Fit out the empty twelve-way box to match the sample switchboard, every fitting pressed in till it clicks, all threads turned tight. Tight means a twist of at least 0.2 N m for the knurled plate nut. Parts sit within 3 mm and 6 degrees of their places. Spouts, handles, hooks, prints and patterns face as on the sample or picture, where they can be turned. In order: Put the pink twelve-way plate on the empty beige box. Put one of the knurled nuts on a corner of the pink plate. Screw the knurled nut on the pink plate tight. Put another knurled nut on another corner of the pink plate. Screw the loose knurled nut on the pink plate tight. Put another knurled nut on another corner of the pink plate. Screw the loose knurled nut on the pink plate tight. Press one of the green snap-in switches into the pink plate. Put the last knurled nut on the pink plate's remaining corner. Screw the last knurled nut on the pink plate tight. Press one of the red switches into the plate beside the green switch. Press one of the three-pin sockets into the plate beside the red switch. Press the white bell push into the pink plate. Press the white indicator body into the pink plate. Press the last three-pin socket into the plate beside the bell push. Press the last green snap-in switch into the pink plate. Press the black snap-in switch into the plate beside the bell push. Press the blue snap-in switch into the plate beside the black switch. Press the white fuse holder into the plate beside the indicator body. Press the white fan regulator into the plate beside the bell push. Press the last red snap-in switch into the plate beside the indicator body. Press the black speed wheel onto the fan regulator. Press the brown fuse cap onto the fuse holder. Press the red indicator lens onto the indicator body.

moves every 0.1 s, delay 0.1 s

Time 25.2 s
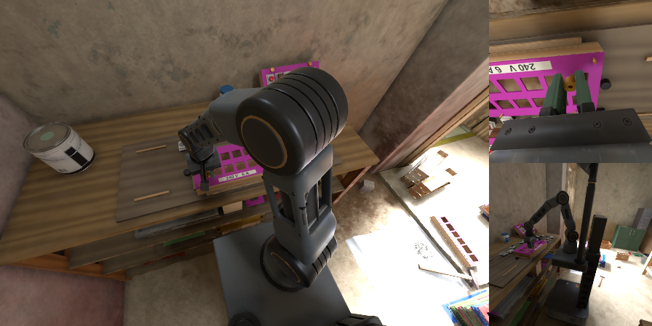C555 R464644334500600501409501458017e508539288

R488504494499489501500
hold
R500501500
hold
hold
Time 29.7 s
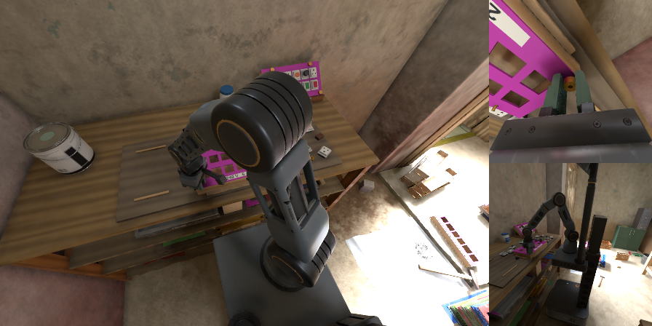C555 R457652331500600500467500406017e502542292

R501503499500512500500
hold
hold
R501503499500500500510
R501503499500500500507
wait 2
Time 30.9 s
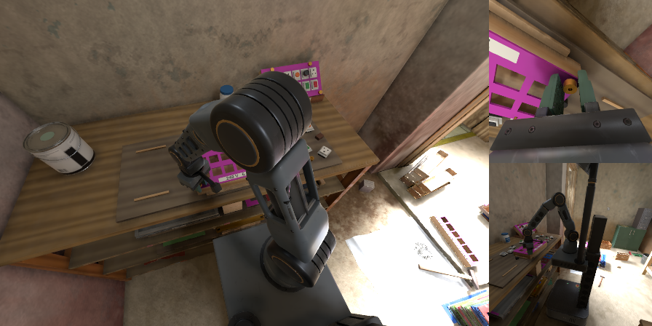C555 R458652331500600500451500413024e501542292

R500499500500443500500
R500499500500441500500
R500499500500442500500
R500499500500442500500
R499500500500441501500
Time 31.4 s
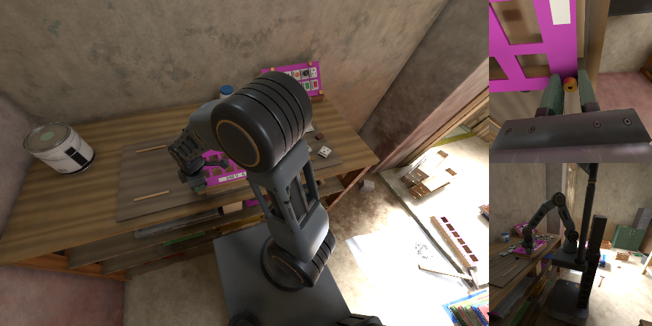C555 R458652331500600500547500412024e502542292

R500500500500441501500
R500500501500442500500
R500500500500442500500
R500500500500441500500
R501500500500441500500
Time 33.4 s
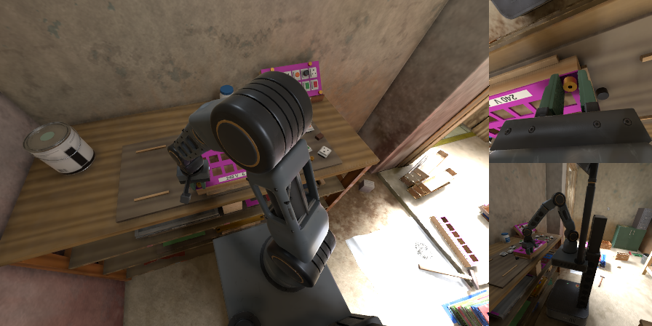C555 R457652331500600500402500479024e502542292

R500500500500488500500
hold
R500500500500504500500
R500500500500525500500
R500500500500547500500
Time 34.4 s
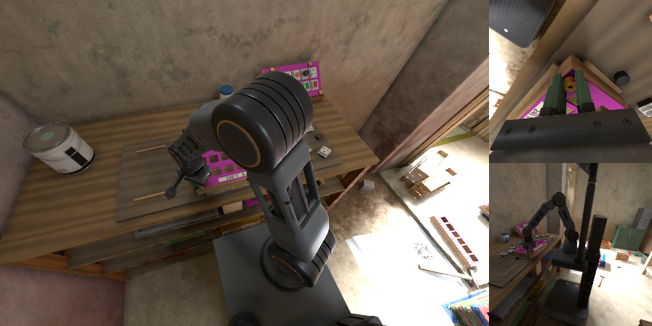C555 R458652331500600501413499549017e502542291

R500500499499559500500
R500500499499559500500
R500500500499559500500
R499500500499559500500
R500500500499559500500
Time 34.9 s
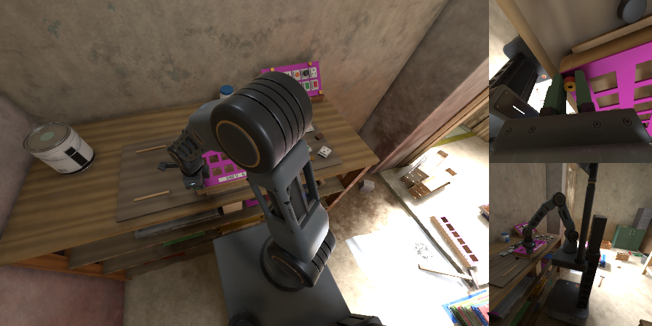C555 R458652331501600501505499600017e502542291

R500500500499558500500
R500500500499558500500
R500500500499559501500
R500500500499559501500
R500500500499559501500
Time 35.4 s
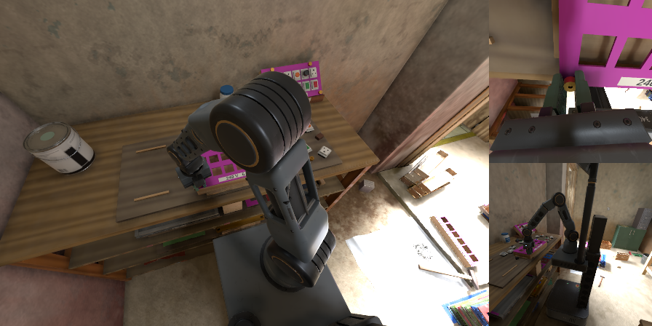C555 R458652331501600500592499540017e501542292

R500500500500559501500
R500500500500559501500
R500500500500558501500
R500500500500559501500
R500500500500559501500
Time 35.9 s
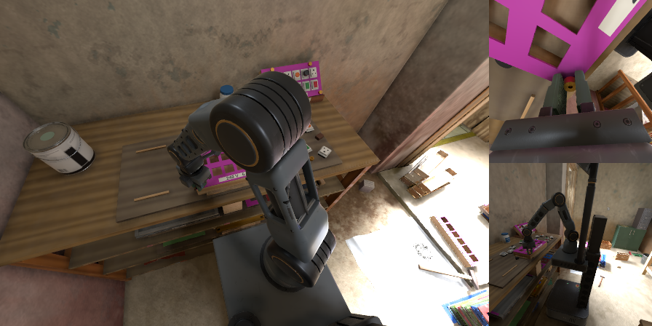C555 R457652331500600500577499436017e501542292

R500500500500558500500
R500500500500558500500
R500500500500559500500
R500500500500555500500
R500500500500534500500
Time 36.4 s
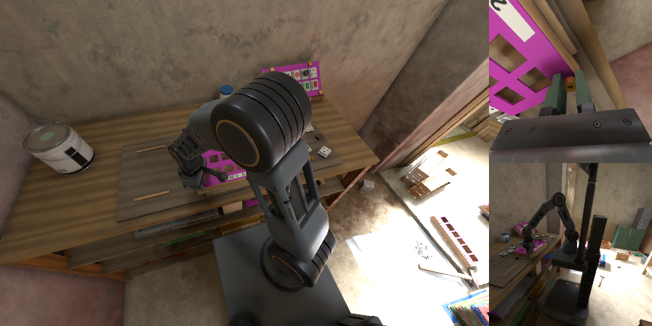C555 R457652331500600500476500403017e502542292

R500500500500512500500
hold
hold
R500500500500500500510
R500500500500500500507
hold
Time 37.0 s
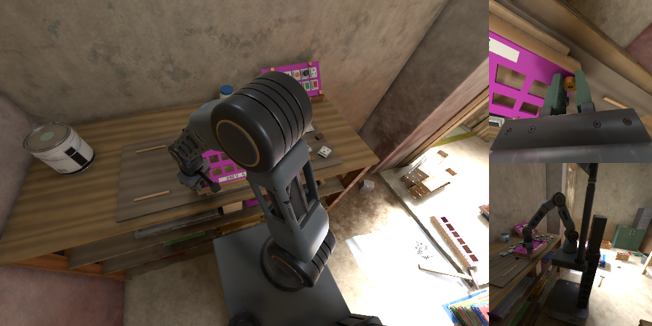C555 R457652331500600500448500415017e502542292

hold
R500500500500495500500
R500500500500475500500
R500500500500453500500
R500500500500444500500
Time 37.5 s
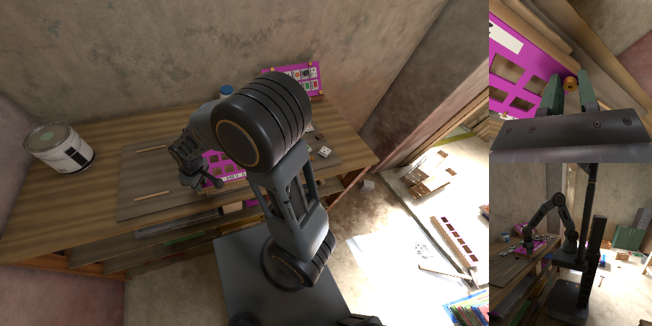C555 R457652331500600500472500404024e501542292

R500500500500442501500
R500500500500441501500
R501500500500441500500
R500500500500441500500
R500500500500441500500
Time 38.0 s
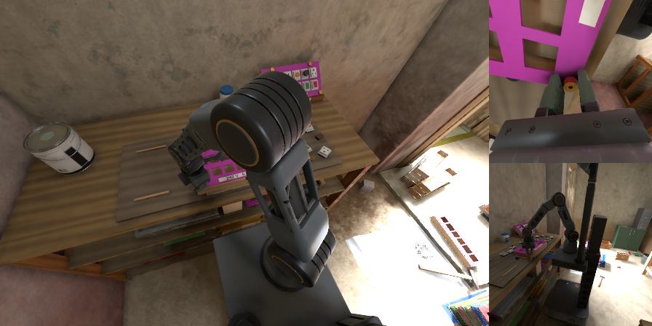C555 R458652331500600499573499431024e501542292

R500499500500441500500
R500499500500441500500
R500500500500442501500
R500500500500442501500
R501500500500441500500
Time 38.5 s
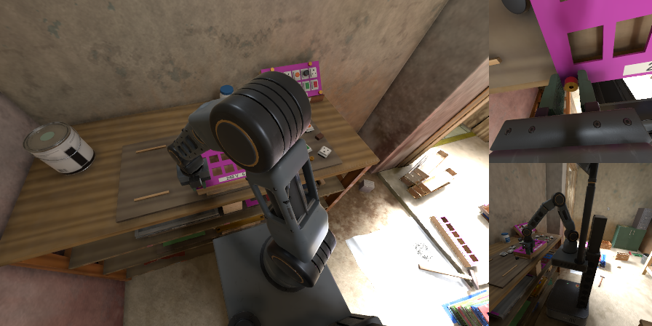C555 R457652331500600499594500535024e501542292

R501500500500441500500
R500500500500441500500
R500500501501441500500
R500500500501442500500
R500500500500442500500
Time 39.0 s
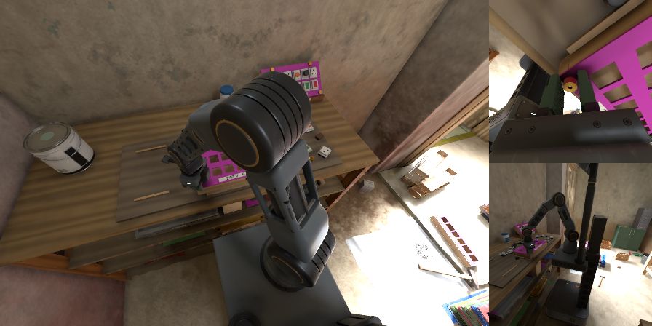C555 R458652331501600501510499600024e501542292

R500500500500441500500
R500500500500441500500
R500500500500441500500
R500500500500441500500
R500500501500441500500
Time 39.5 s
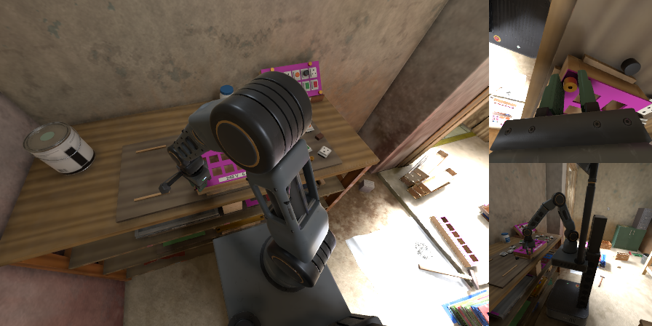C555 R457652331500600501415500553024e501542292

R500500500500441500500
R500500500500441501500
R500500500500445501476
R500500500500466500500
R500500500500488500500
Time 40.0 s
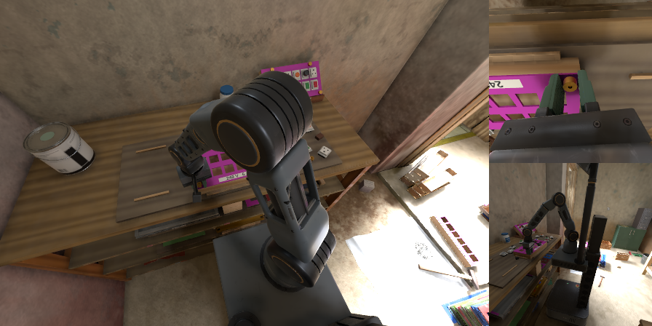C555 R457652331499600500411499454024e502542292

R500500500500498500500
hold
hold
hold
hold
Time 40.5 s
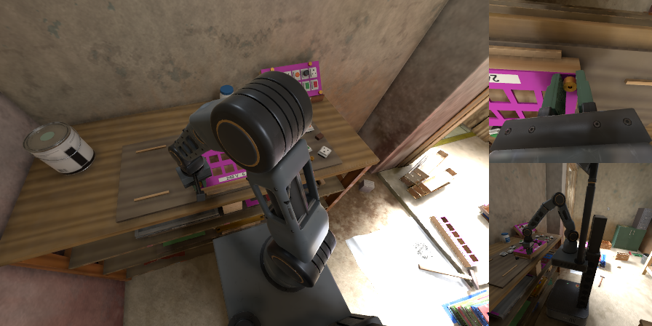C555 R457652331499600500414500450018e502542292

R500500500500504500500
R500500500500525500500
R500500500500547500500
R500500500500557500500
R500500500500558500500
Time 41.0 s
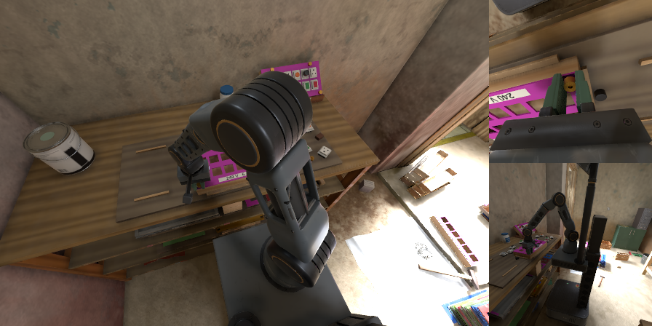C555 R457652331499600501400500495017e502542292

R500500500499559500500
R500500500499559500500
R500500500499559500500
R500500500499559500500
R500500500499559500500
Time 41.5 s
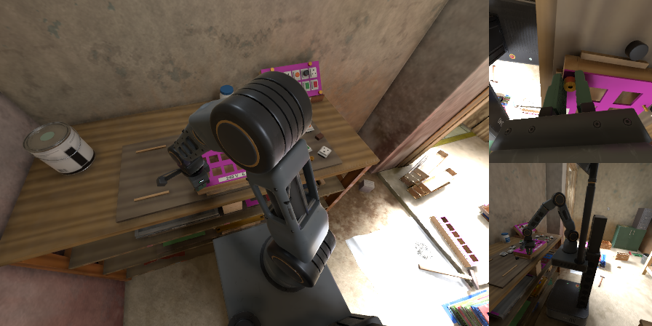C555 R458652331500600501451499587017e501542292

R500500500499559500500
R500500500499559500500
R500500500499559500500
R500500500499559500500
R500500500499559500500
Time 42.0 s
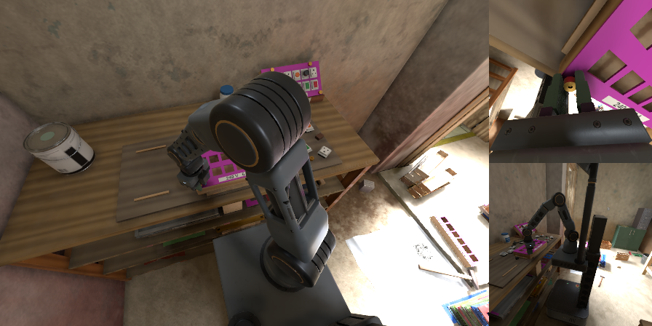C555 R458652331501600501557499582017e501542292

R500500500499559501500
R500500500499559501500
R500500501499559501500
R500500501500559501500
R500500501500559501500
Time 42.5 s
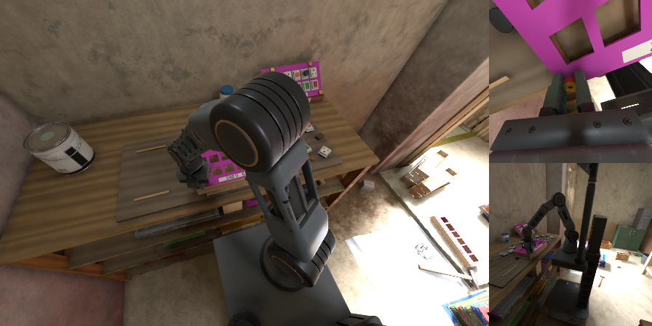C555 R458652331501600500599499486017e501542292

R500500500500559501500
R500500500500559501500
R500500500500559500500
R500500500500558500500
R500500500500559500500
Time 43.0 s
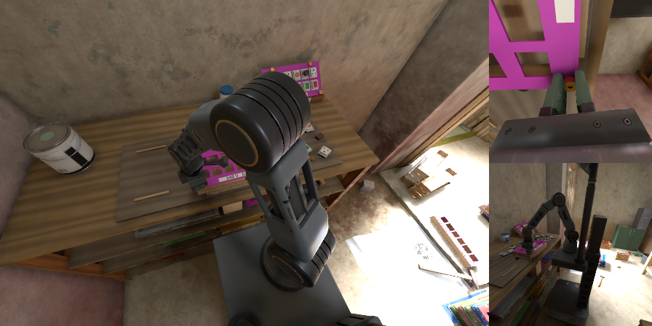C555 R457652331500600499531499405017e501542292

R500500500500559500500
R501500500500555500500
R501499500500534500500
hold
hold
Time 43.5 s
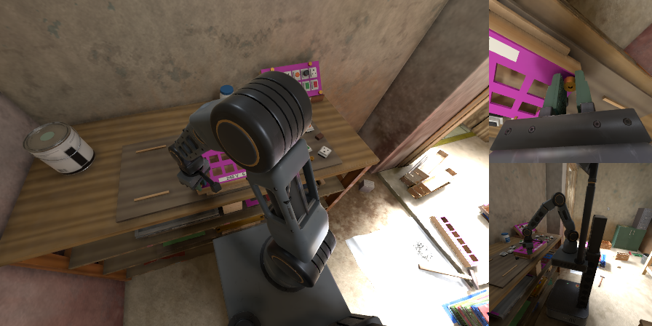C555 R458652331499600500448500414017e502542292

R500500500500500500500
hold
R500499500500500500510
R500499500500500500507
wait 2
R500500500
hold
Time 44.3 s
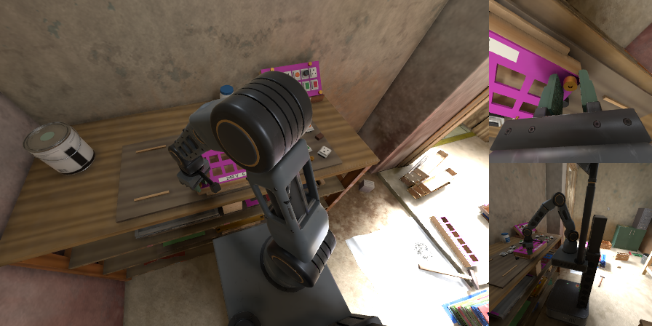C555 R457652331499600500448500415024e502542292

R500500500500496500500
R500500500500476500500
R500500500500455500500
R500500500500445500500
R500500500500443500500
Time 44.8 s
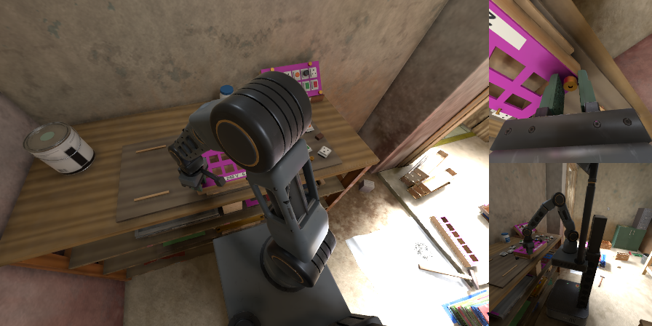C555 R457652331500600500480500402024e501542292

R501500500500443501500
R501500500500443501500
R500500500500444500500
R500500500500444500500
R500500500500443500500
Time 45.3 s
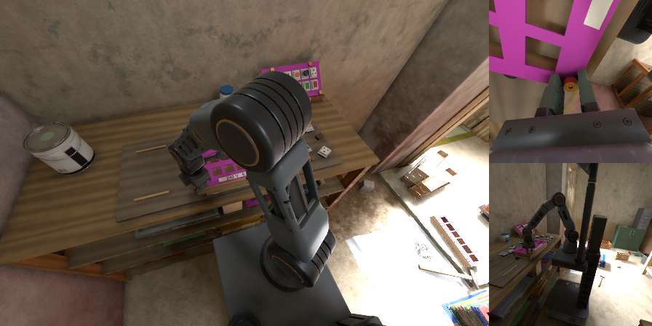C555 R457652331500600499577500436024e501542292

R500500500500443500500
R500500500500443500500
R500500500500444500500
R500500500500444501500
R500500500500444501500
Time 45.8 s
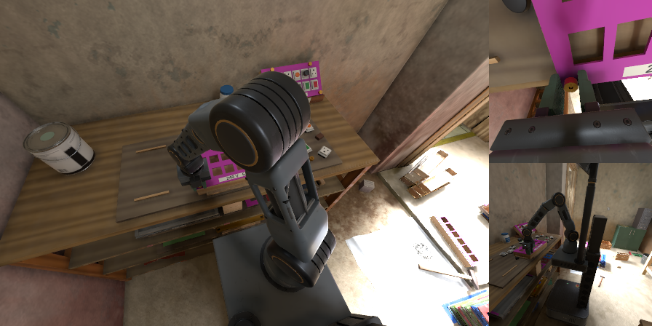C555 R458652331501600499593499537024e501542292

R501500500500443500500
R500500500501443500500
R500500500501443500500
R500500500500443500500
R500500501500444500500
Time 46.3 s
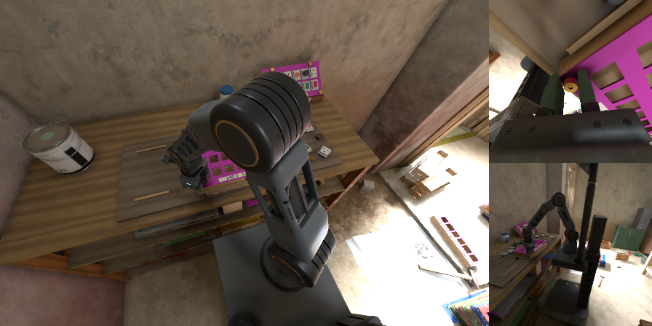C555 R458652331501600501512499599024e501542292

R500500501500444500500
R500500500500443500500
R500500500500447500476
R500500500500467500500
hold
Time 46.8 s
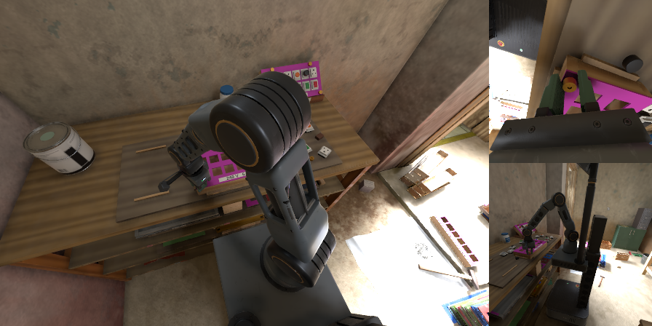C555 R457652331500600501420500560024e501542292

hold
hold
hold
R500499500500504500500
R500499500500524500500
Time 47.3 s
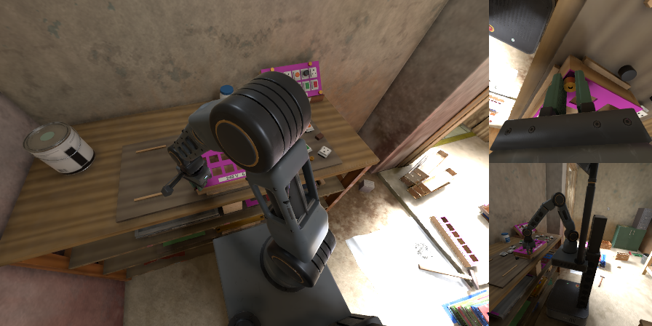C555 R457652331500600501415500552017e501542292

R500500500500545500500
R500500500500554500500
R500500500500556500500
R500500500500557500500
R500499500500557500500
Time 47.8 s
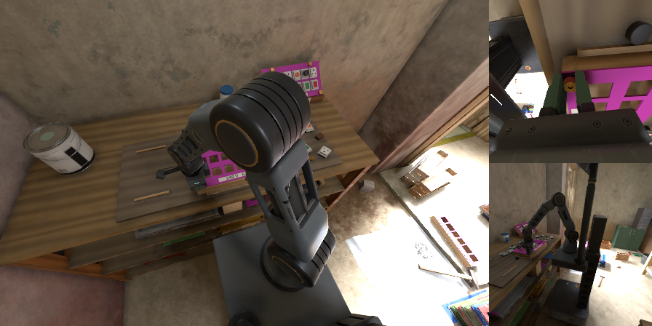C555 R457652331501600500475500597017e501542292

R500499500500557500500
R500500500500557500500
R500500500500557500500
R500499500500557500500
R500499500499556500500
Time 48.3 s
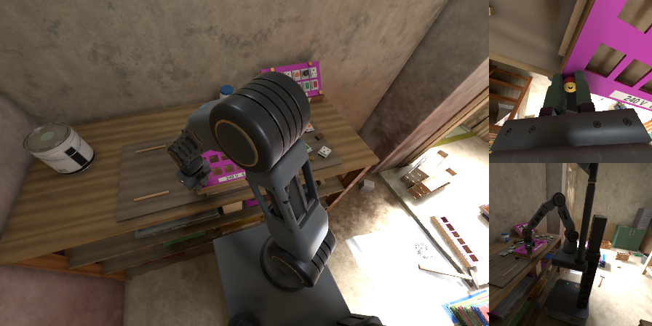C555 R457652331500600500573500568017e501542292

R500500500499556500500
R500500500500557500500
R500500500499557500500
R500500500499557500500
R500500500499557500500
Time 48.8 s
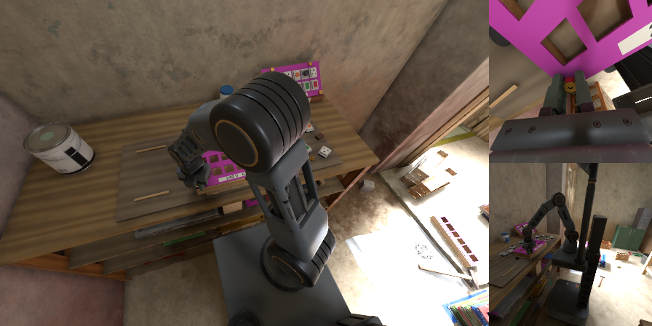C555 R457652331500600500595500468017e501542292

R500500500499557500500
R500500500499556500500
R500499500499556500500
R500499500499556500500
R500500500500557500500
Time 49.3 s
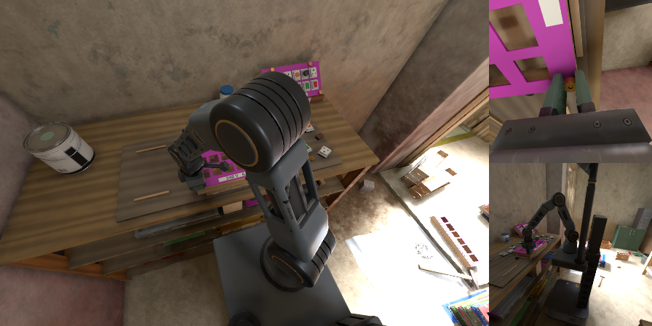C555 R457652331500600500517500402017e501542292

R500500500500553501500
R500499500499533501500
hold
R500500500500502501500
hold
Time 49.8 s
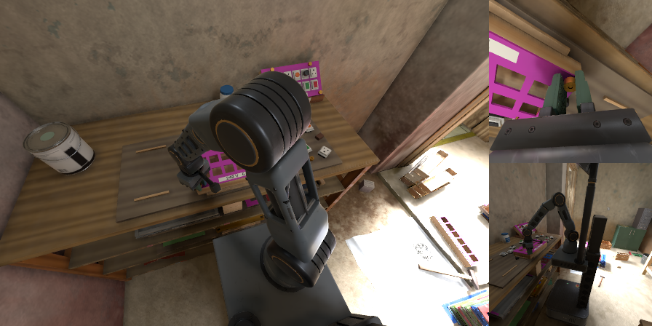C555 R457652331500600500448500415017e501542292

hold
R500499500500500501510
R500499500500500501507
hold
hold
R500500500500496500500
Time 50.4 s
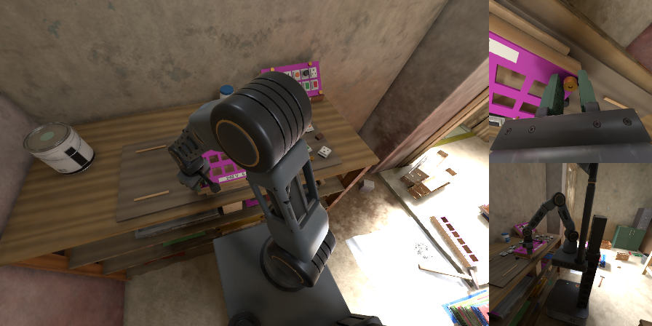C555 R457652331499600500448500415024e501542292

R500500500500476500500
R500500500500455500500
R501500500500445500500
R500500500500444500500
R500500500500444500500
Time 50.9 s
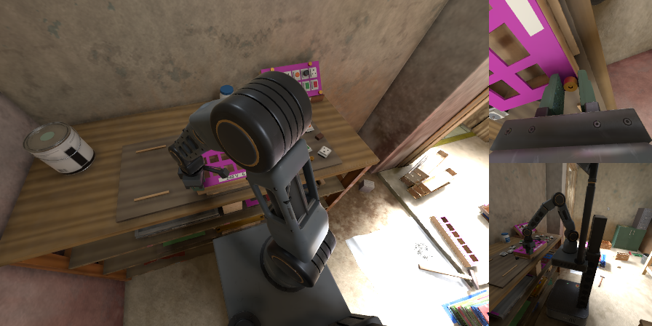C555 R458652331500600500512500401024e501542292

R500500500500443500500
R500500500500443500500
R500500500500444500500
R500500500500444500500
R500500500500444500500
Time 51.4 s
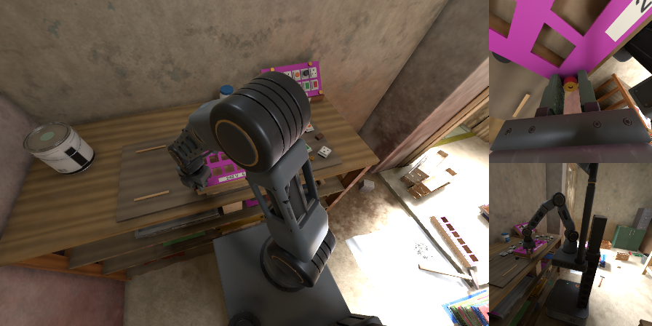C555 R457652331500600500593500463024e501542292

R500500500500444500500
R500500500500443500500
R500500500500443500500
R500500500500443500500
R500500500500443500500
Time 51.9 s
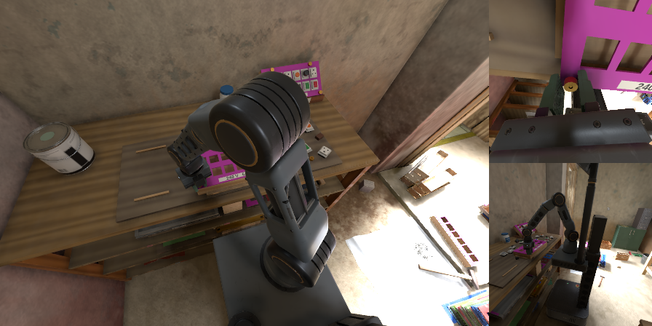C555 R457652331501600500577499563024e501542292

R500500500500444500500
R500500500500444500500
R500500501500444500500
R500500501500443500500
R501500500500443501500
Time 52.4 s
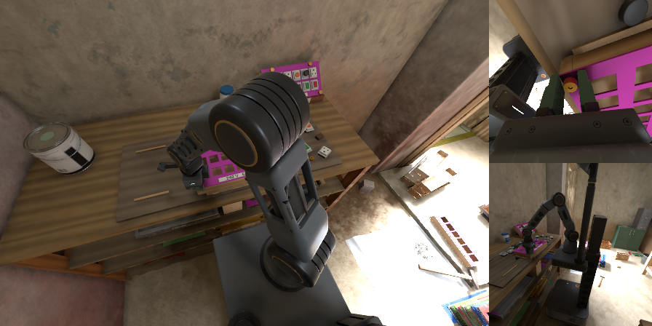C555 R457652331501600500482500598024e501542292

R501500500500444501500
R500500500500448500476
R499500500500467500500
R500500500500488500500
hold
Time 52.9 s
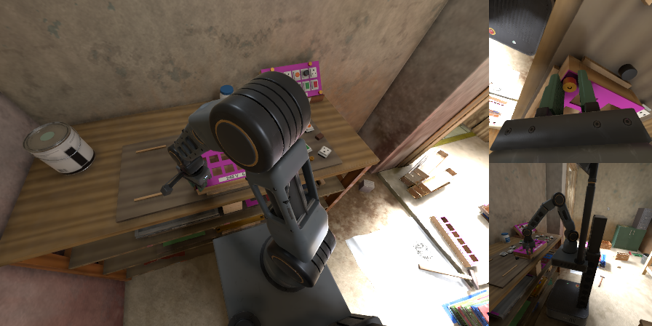C555 R457652331500600500415500553024e501542292

hold
hold
R500500500500504500500
R500500500500524500500
R500500500500545500500
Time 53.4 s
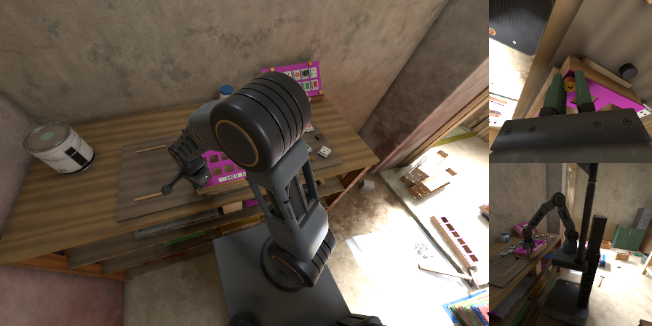C555 R458652331500600500419500559017e501542292

R500500500500555500500
R500500500500556500500
R500500500500556500500
R500500500500557500500
R500500500499556500500
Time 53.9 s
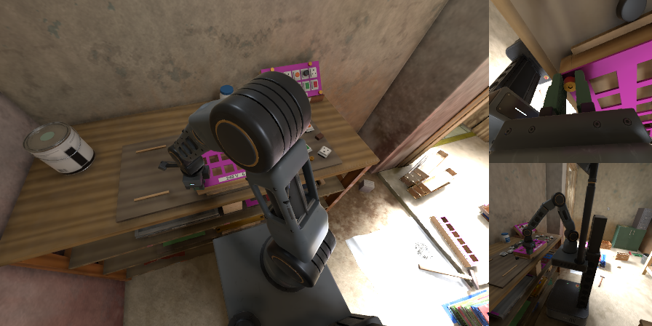C555 R458652331500600501508499600017e501542292

R500500500499556500500
R500500500499557500500
R500500500499557500500
R500500500499557500500
R500500500499556500500
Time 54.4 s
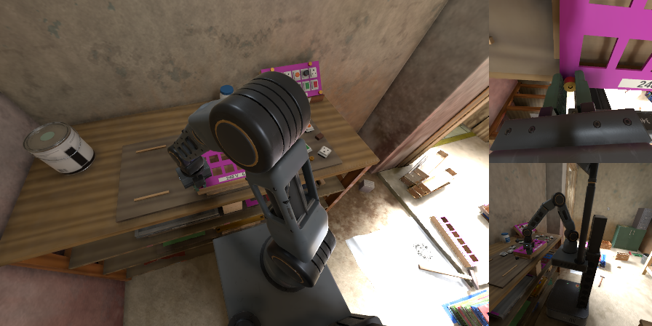C555 R458652331501600500591499541017e501542292

R500500500499556500500
R500500501499556500500
R500500501499556500500
R500500500499557501500
R500500500499557501500
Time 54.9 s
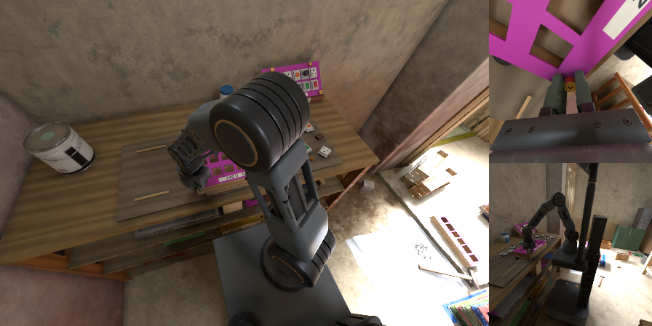C555 R457652331500600500580500440017e501542292

R500500500499556501500
R500500500499556501500
R500500500500556501500
R500500500500557501500
R500500500500553501500
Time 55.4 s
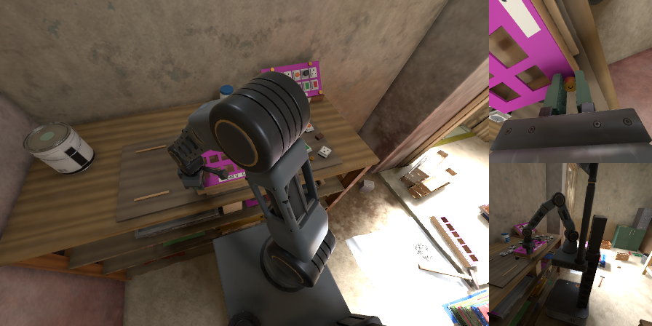C555 R457652331500600500487500401017e501542292

R500500500500533501500
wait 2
R500500500500500501500
R500500500500500501510
R500500500500500501507
hold
